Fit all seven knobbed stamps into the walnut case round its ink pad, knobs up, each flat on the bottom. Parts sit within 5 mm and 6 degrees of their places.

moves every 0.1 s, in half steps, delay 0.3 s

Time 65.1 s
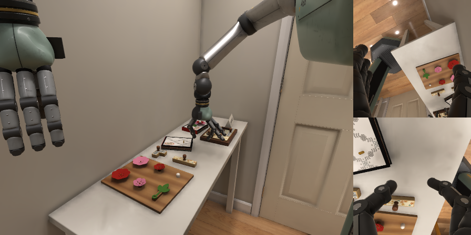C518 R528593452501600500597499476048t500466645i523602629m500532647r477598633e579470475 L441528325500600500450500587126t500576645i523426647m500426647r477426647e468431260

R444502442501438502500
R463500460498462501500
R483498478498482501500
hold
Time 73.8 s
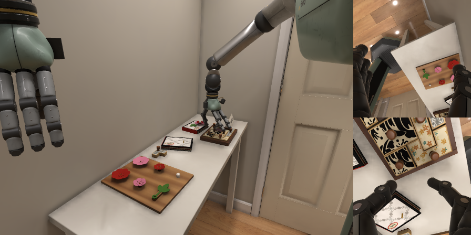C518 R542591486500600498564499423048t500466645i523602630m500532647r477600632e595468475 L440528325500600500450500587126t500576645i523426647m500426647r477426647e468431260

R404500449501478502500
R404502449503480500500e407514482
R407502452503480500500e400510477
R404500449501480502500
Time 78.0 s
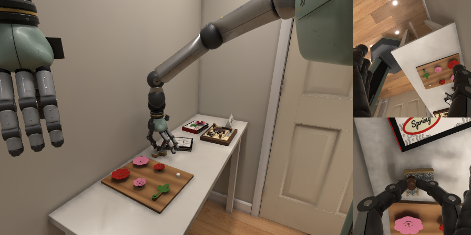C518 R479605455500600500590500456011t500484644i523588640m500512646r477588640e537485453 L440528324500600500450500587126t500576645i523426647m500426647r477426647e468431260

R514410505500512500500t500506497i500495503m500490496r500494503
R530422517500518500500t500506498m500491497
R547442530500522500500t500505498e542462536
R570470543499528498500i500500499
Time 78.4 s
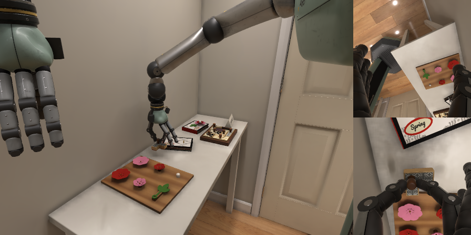C518 R480591455499600500588501452011t500484645i523581644m500513646r477581644e542476459 L440528324500600500450500587126t500576645i523426647m500426647r477426647e468431260

R584488552499534498500i500501499
R592498556499538498500i500501499m500492497r500501500
R589498556500538500500r500501499
R590498557500542500500r500502499
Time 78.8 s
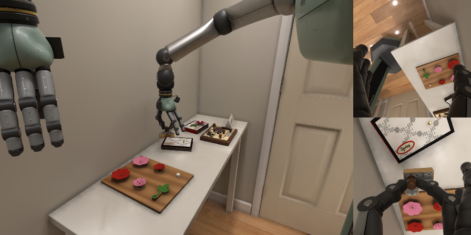C518 R491583463500600500578500438011t500484645i523579645m500513647r477579645e551471466 L440528324500600500450500587126t500576645i523426647m500426647r477426647e468431260

R591498555499544498500
R589498553499544498500
R589498556500546500500i500502499r500502499
R589498556500546500500t500504499
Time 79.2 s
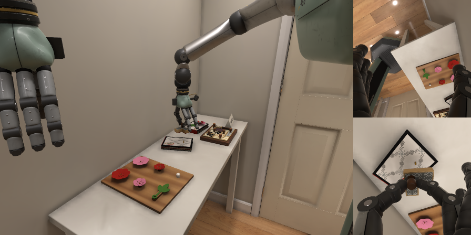C518 R511583475500600499556500417011t500484645i523580644m500513647r477580644e570470473 L440528325500600500450500587126t500576645i523426647m500426647r477426647e468431260

R589498556500546500500
R592498556500546500500
R589498553500544500500m500493497r500501499
R591498555500544500500
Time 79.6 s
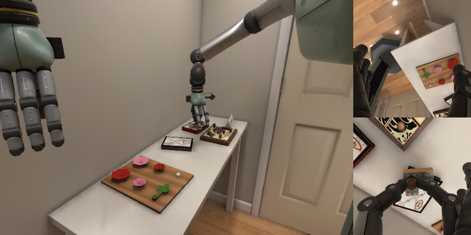C518 R533583489500600499520499402011t500484645i523582643m500513647r477582643e591468476 L440528325500600500450500587126t500576645i523426647m500426647r477426647e468431260

R589498556500542500500i500502499r500502499
R589498556500542500500m500494498
R589498553500540500500i500502499r500502499
R589496553500536500500
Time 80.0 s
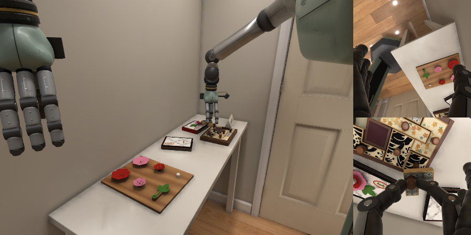C518 R552583501500600498487498401011t500484645i523582643m500513646r477583643e604466475 L440528325500600500450500587126t500576645i523426647m500426647r477426647e468431260

R588498554501532502500
R578506547501526502500
R559518536500520500500
R540540523500514500500t500504499i500502499r500501499
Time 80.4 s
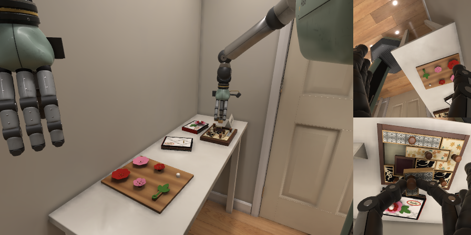C518 R571583514499600498460498408012t500484645i523584642m500513647r477584642e612464473 L440528325500600500450500587126t500576645i523426647m500426647r477426647e468431260

R520558510r500502499
R508554501t500503499i500503498
R502538499m500494498r500502499
R502518496i500502499m500495498r500502499
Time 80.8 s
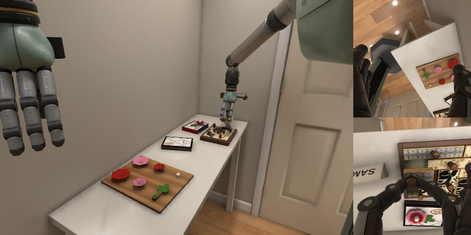C518 R580592519498600498451497413012t500484645i523585642m500513647r477585641e609467474 L440528325500600500450500587126t500576645i523426647m500426647r477426647e468431260

R502504496i500502499r500502499
Ri500502499r500502499
Ri500502499r500502499
hold
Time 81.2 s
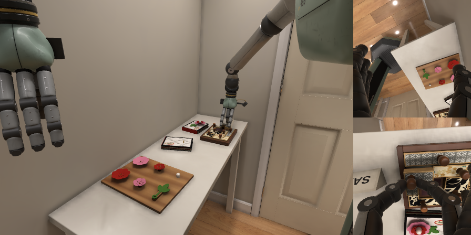C518 R581597520498600498451497413012t500484645i523587640m500513647r477587640e606470474 L440528325500600500450500587126t500576645i523426647m500426647r477426647e468431260

hold
hold
hold
R499496496
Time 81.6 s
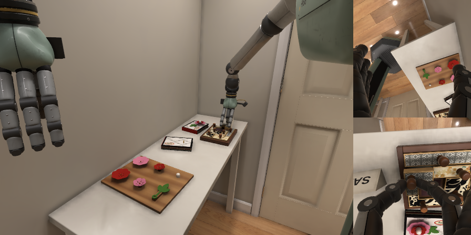C518 R581597520498600498451498413012t500484645i523590639m500513647r477590639e606470474 L440528325500600500450500587126t500576645i523426647m500426647r477426647e468431260

hold
R500498497500502500500
hold
hold
R500502497
